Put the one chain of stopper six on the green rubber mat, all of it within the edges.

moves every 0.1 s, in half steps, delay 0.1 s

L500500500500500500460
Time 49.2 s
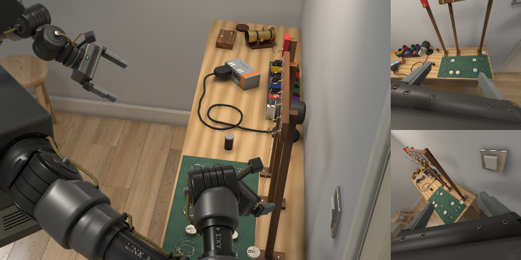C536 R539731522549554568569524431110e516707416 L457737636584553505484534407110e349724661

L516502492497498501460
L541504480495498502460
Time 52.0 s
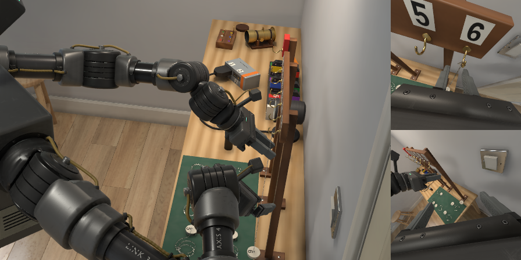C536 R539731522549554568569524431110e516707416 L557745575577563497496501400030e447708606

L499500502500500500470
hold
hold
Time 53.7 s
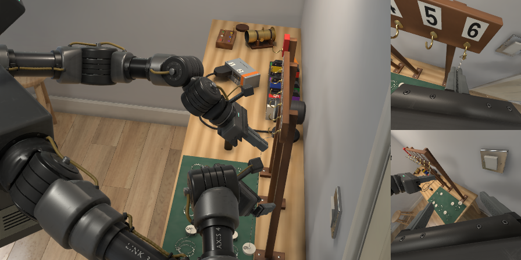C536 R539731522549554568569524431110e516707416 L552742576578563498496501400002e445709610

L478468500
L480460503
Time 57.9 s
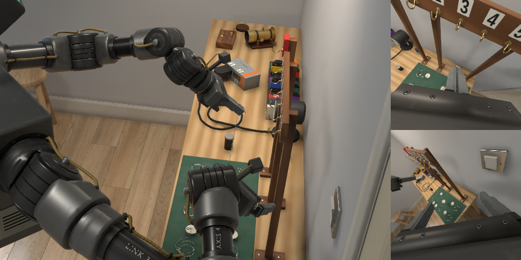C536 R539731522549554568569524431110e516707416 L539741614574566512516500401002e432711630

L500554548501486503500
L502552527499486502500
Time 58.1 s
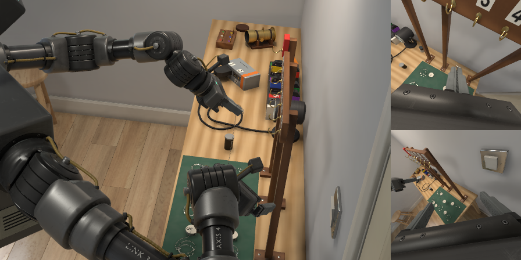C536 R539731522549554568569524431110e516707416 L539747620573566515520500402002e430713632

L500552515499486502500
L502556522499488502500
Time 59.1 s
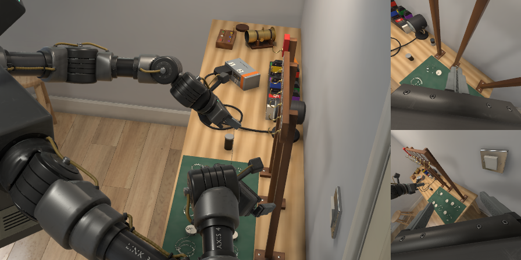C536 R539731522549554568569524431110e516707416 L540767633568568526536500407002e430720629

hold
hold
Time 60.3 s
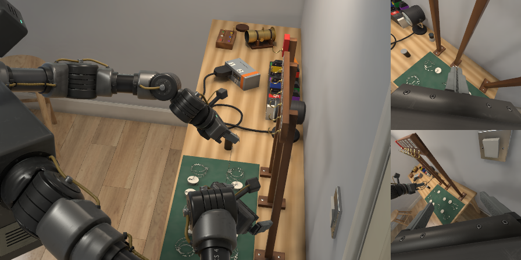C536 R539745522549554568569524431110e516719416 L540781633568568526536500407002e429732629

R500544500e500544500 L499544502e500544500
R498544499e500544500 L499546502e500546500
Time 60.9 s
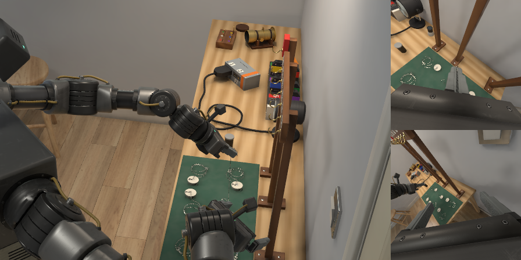C536 R539758522549554568569524431110e516732415 L540794633568568526536500407002e429746629

R498546499e500546500 L500548500e500546500
R500546500e500548500 L500546500e500548500
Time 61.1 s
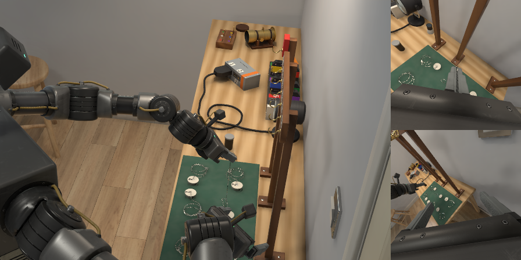C536 R539763522549554568569524431110e516736415 L540798633568568526536500407002e429750629

R500546500e500548500 L500546500e500548500
R500546500e500548500 L498546499e500548500
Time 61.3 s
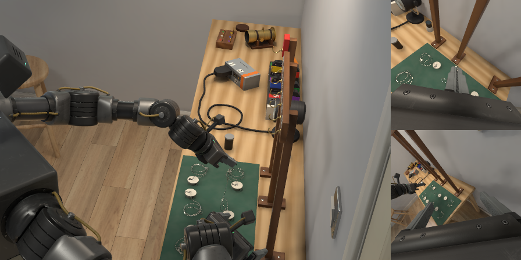C536 R539767522549554568569524431110e516741415 L540803633568568526536500407002e429755629

R500546500e500546500 L498546499e500546500
R500544500e502546501 L500544500e500546500
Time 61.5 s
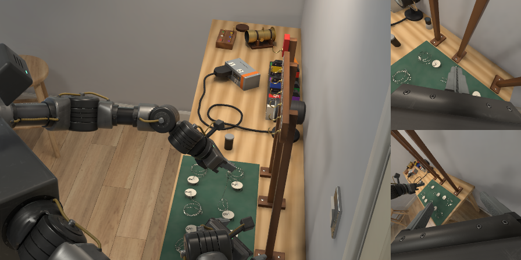C536 R539772522549554568569524431110e516746416 L540807633568568526536500407002e429759629

R500540500e503544503 L500538500e502544501
R499528502e504536506 L500528500e502536501
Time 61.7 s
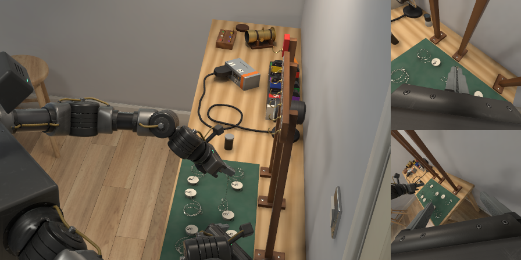C536 R539776522549554568569524431110e516750415 L540812633568568526536500407002e429764629

Re503520503 Le501520503
R498502499 L499504502
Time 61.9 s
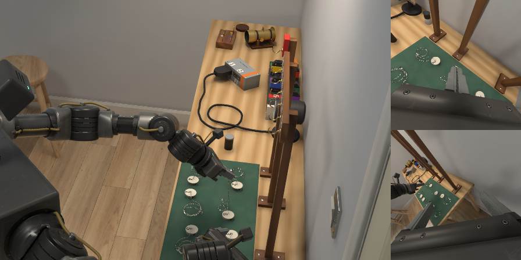C536 R539779522549554568569524432110e516754416 L540814633568568526536500407002e429768629

R498500499
R498502499
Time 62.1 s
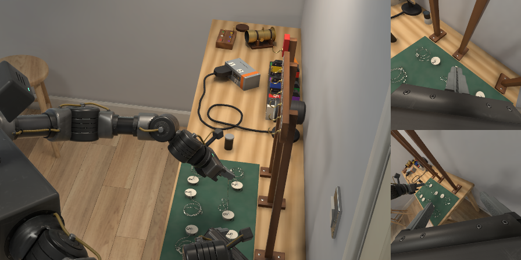C536 R539778522549554568569524431110e516754416 L540814633568568526536500407002e429768629

hold
hold
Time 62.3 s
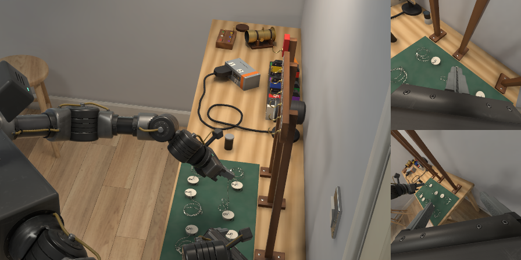C536 R539779522549554568569524431110e516754416 L540814633568568526536500407002e429768629

hold
L501524507
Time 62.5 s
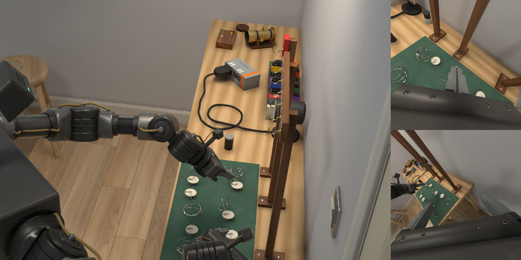C536 R539779522549554568569524431110e516754416 L540814633568568526536500407002e429768629

L502552516
L503578520502500501500
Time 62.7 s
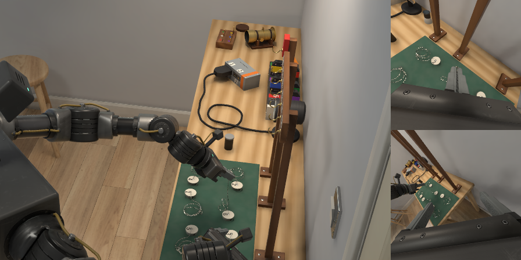C536 R539779522549554568569524431110e516754416 L541817634568568526536500407002e429768629

L502586522
L501586520
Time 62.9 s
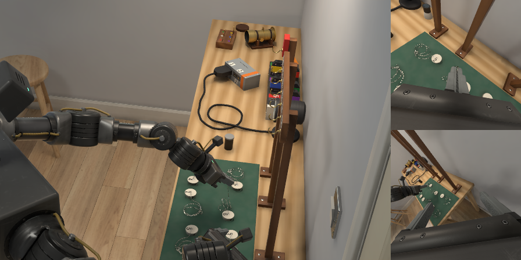C536 R539779522549554568569524431110e516754416 L541825636568568526536500407002e430771628

L501580518
L502564512
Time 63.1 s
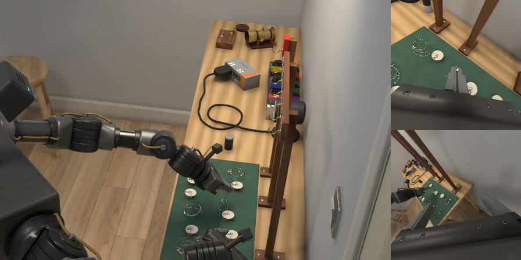C536 R539779522549554568569524431110e516754416 L541833638568568526536500407002e430774625

L501546509500500500500
L498526504
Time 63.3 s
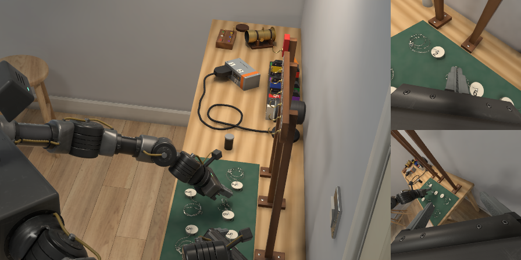C536 R539779522549554568569524431110e516754416 L541839639568568526536500407002e431776622

hold
hold
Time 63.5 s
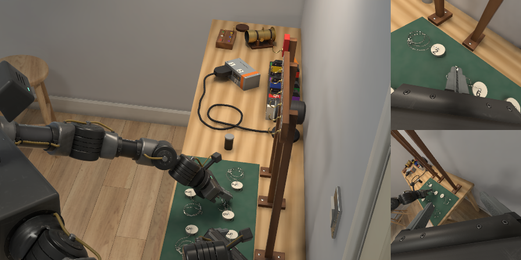C536 R539779522549554568569524431110e516754416 L541841640568568526536500407002e432777620

hold
hold
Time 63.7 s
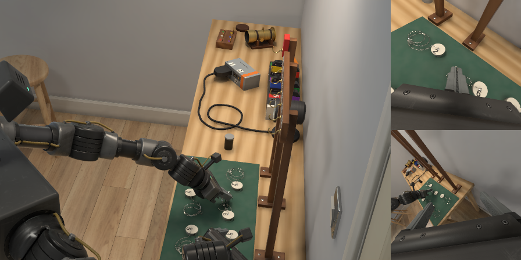C536 R539779522549554568569524431110e516754416 L541841640568568526536500407002e432777620

L499500502500500500528
hold
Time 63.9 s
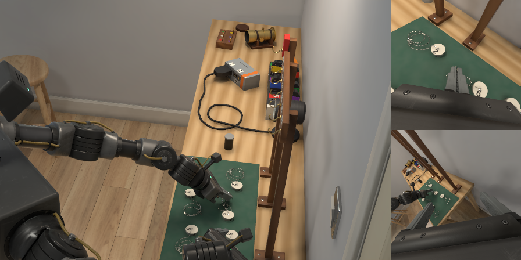C536 R539779522549554568569524431110e516754416 L541841640568568526536500407002e432777620

hold
hold
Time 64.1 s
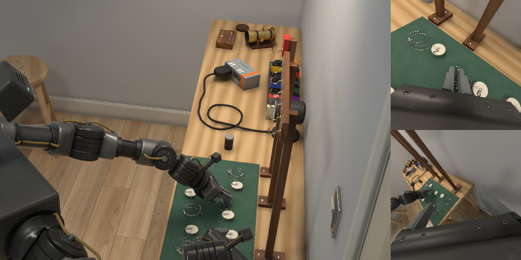C536 R539779522549554568569524431110e516754416 L541841640568568526536500407016e432777620

hold
hold
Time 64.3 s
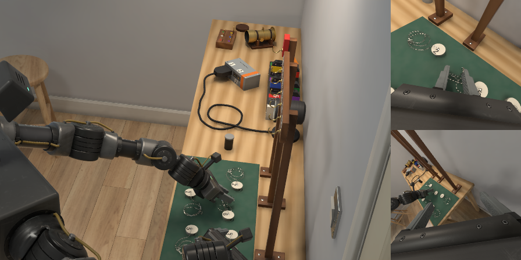C536 R539779522549554568569524431110e516754416 L541841640568568526536500407030e432777620

L498500499498500504500
L493500497493500517500
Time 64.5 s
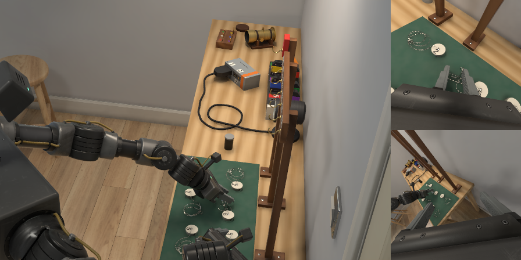C536 R539779522549554568569524431110e516754416 L541841640568568526536500407030e432777620

L485496494489500528500
L475490488486500535500
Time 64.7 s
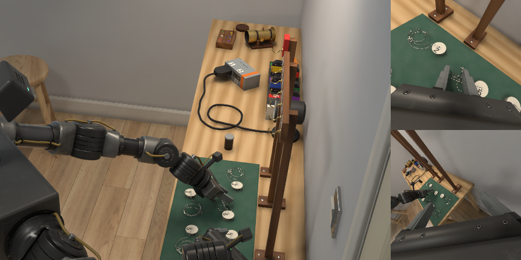C536 R539779522549554568569524431110e516754416 L540841640564573524536500407030e433775619

L467482485486500533500
L464468483491500522500
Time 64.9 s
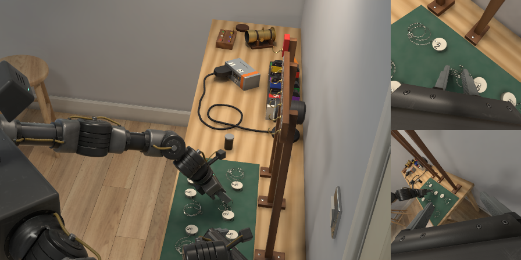C536 R539779522549554568569524431110e516754416 L538840639555581521536500407030e438770616

L462458487
L457444489
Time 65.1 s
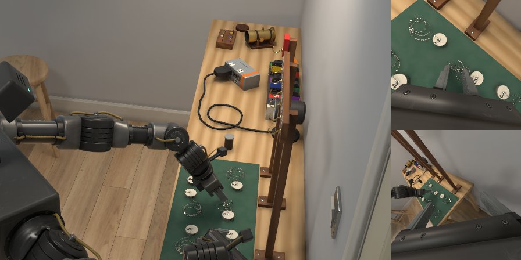C536 R539779522549554568569524431110e516754416 L535837637550585519536500407030e440766615

L454424486e455486573
L455412484
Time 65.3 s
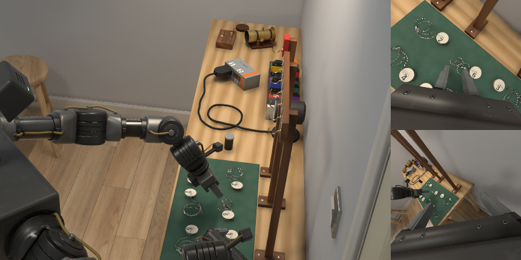C536 R539779523549554568569524431110e516754416 L531831636550585519536500407030e435766623

L461414484
L474436489
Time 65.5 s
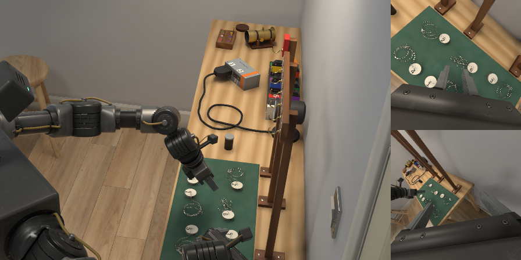C536 R539779522549554568569524431110e516755416 L526822634550585519536500407030e431764630

L486466497
hold
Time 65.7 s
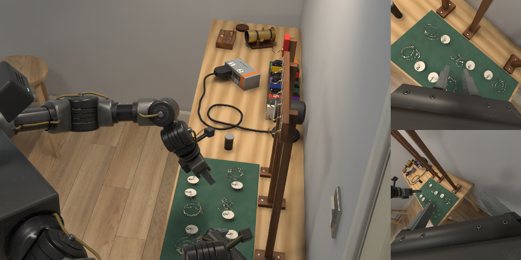C536 R539779522549554568569524431110e516755416 L524817633550585519536500407030e429762633

hold
hold
